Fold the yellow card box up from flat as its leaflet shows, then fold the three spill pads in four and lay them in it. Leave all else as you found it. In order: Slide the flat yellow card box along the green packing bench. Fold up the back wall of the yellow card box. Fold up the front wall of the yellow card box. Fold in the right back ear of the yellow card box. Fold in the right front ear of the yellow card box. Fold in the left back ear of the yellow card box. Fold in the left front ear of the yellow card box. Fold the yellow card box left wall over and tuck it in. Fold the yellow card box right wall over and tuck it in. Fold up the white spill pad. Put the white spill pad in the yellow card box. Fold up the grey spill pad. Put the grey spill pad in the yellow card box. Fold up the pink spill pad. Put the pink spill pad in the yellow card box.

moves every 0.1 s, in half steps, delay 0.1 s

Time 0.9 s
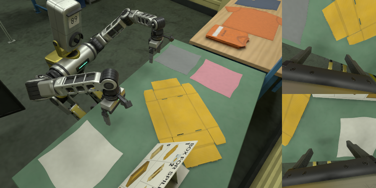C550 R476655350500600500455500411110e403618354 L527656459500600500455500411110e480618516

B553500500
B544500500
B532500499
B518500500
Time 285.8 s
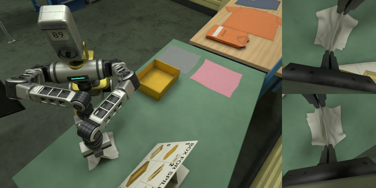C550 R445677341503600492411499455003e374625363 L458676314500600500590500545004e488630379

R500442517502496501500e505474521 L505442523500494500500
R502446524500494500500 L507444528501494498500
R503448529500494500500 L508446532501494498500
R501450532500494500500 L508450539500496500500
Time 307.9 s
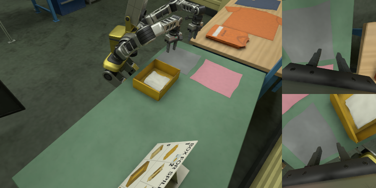C550 R556669499500600500415500447049e508610446 L602670539500600500585500553049e570630602

R504502495502532501500 L494502506500532500500
R505502493500532500500 L494502506500530500500
R503502491500530500500 L494504506500530500500
R503502492500530500500e492490506 L493504508500532500500
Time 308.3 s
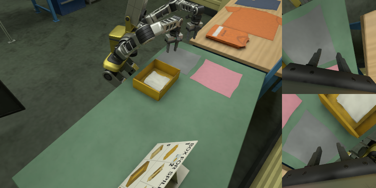C550 R557670498500600500405500469049e506609446 L600670541500600500595500532049e570630604

R505504491500532500500 L493504508500532500500
R505504493500532500503 L494506506502532501503
R505504491500532500500 L494506504502530501500
R505504491500532500500 L494506504500530500500
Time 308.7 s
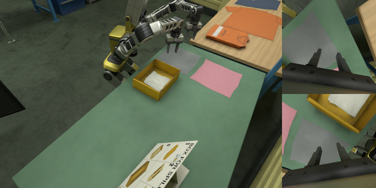C550 R558671496500600500400500492052e505608447 L599671542500600500600500508049e570631606

R506504494500530500500 L494508506500532500500
R506506494500530500500 L494508506500532500500
R505508493500532500500e494490511 L494508504500532500500
R504508495500532500500 L495508502500532500500
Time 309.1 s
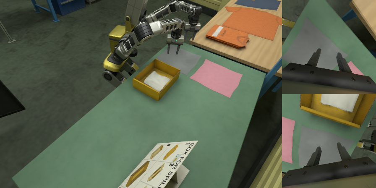C550 R559672494500600500401500515052e505607448 L598673543500600500599500485052e570633608

R503508497500532500500 L495512502500530500500
R503514499500532500500 L495516502500530500500
R501532498500530500500 L495530502500532500500
R503554499500530500500 L495548502500532500500
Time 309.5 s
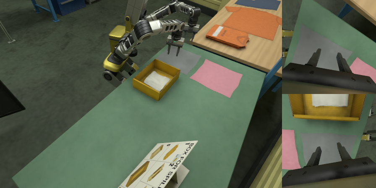C550 R559674494500600500408500538052e504605450 L597676544500600500593500463052e571635609

R503572499500532500500 L497566503500532500500e504524512
R503574499500528500500 L497570501499528502500
R501548498500518500500 L497546501500518500500
hold
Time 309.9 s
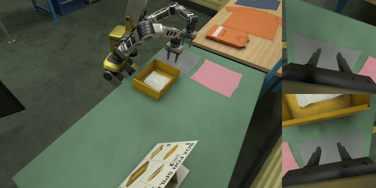C550 R560689493500600500418500557052e507607451 L596689544500600500582500443052e572641612

L500500500
hold
hold
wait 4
R498520499e504498508 L503518499
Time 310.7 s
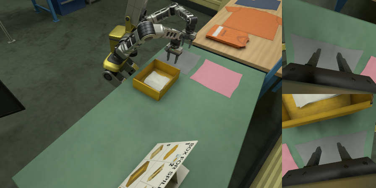C550 R560689493500600500418500558052e508607451 L596689545500600500582500442052e572642612

R496540499e510502508 L503538497
R496546501e514510503 L503546499
R498538499e518518491 L500538500
R500526500e515518488 L500526500
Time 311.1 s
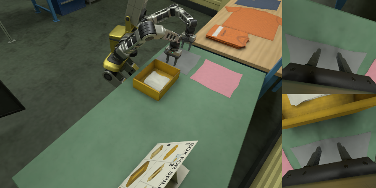C550 R559696493499600500418499558052e510608452 L596696544500600500582500442052e573644612

R500518500e512516489 L500520500
R500512500e506510494 L500514500
R500508500e505504498 L500508500
R500506500e503502499 L500506500
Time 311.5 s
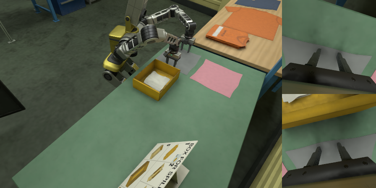C550 R559700493500600500418500558052e512611450 L596700544500600500582500442052e573646612

hold
hold
R500508500500500500496 L500506500499500502496
hold
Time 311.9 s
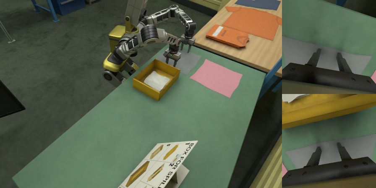C550 R559700493500600500418500558051e513612450 L596700544501600500582500442052e573646612

hold
hold
R500508500500500500496 L502506501500500500496
hold
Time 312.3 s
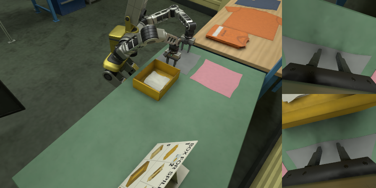C550 R559700493500600500418500558044e513612450 L596700544500600500582500442044e573646612

hold
hold
R501508498500500500496 L500506500500500500497
L500506500500500500497
L500506500500500500497
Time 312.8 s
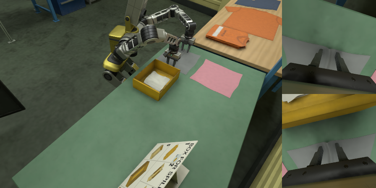C550 R559700493500600500418500558040e512612450 L596700544500600500582500442041e573646612

hold
hold
hold
R501506498497500501497 L502506501499500502497
R501506498497500501497 L502506501499500502496
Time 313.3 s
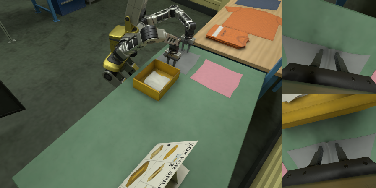C550 R559700493500600501418500558040e512612450 L596700544501600500582499442038e573646612

R500506500500498500497
R500506500500498500497
R501506498500500500500
hold
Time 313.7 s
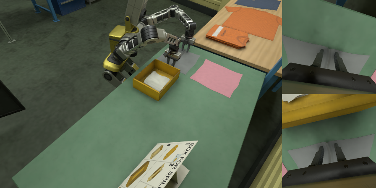C550 R559700493500600500418500557034e513612450 L596700544500600500582500442034e573646612

R501506498500500500497 L500506500500500500497
L500506500500500500508
hold
R501506498500500500497 L500506500502500501497
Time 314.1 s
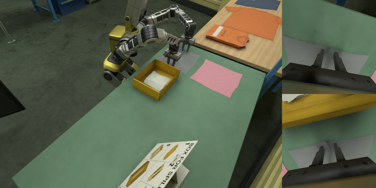C550 R559700493500600500418500558031e513612450 L596700544500600500582500442032e573646613

hold
L500506500500500500500
hold
hold
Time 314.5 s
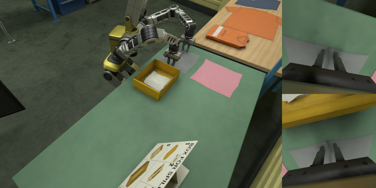C550 R559700493500600500418500558028e512612450 L596700544500600500582500442029e573646612

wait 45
R500506500500500500497 L500506500499500502496
hold
hold
hold
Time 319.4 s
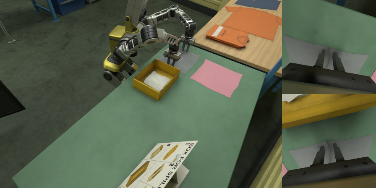C550 R559700493500600500418500558028e512612450 L596700544500600500582500442025e573646612

hold
hold
R499506497499500502497
hold
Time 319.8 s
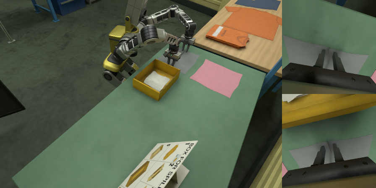C550 R559700493500600500418500558023e512612450 L596700544500600500582500442025e573646612

hold
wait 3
R501506498498500499503
hold
hold
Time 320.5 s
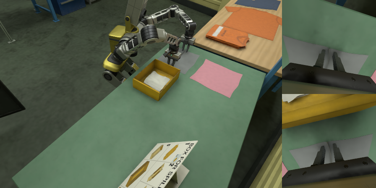C550 R559700493501600500418500558026e512612450 L596700544500600500582500442025e573646612

R498506499499500502497
hold
hold
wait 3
R501506498500498500503
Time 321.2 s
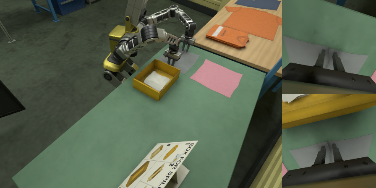C550 R559700493500600500418500558023e513611450 L596700544500600500582500442025e573646612

hold
R500506500500500500497
hold
hold
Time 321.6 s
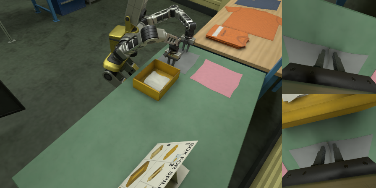C550 R559700493500600500418500558023e513612450 L596700544500600500582500442025e573646612

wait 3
R501506498500500500503
hold
hold
R498506499499500502497
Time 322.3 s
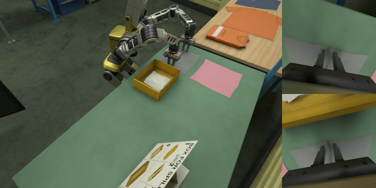C550 R559700493500600500418500558026e512612450 L596700544500600500582500442025e573646612

hold
hold
hold
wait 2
R500506500500500500503
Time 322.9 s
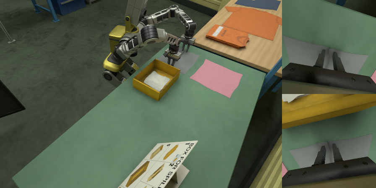C550 R559700493500600500418500558023e513612450 L596700544500600500582500442025e573646612

hold
R499506497500500500497
hold
hold
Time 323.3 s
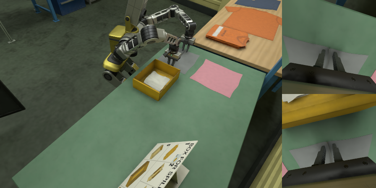C550 R559700493500600500418500558023e512612450 L596700544500600500582500442025e573646612

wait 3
R500506500499500502503
hold
hold
R501506498500498500497
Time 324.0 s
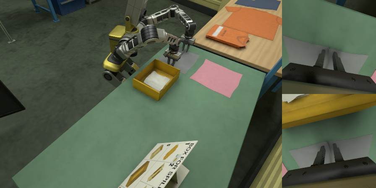C550 R559700493500600500419500558026e513612450 L596700544500600500582500442025e573646612

L502506501500500500496
R498506499500500500497
hold
hold
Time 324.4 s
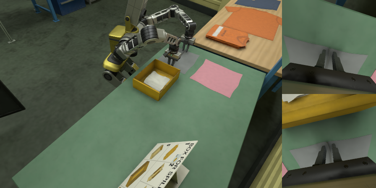C550 R559700493500600500418500558020e512612450 L596700544500600500582500442021e573646612

R500506500499500502497 L500506500500500500496
hold
hold
hold
R501506498500500500497 L500506500500500500496
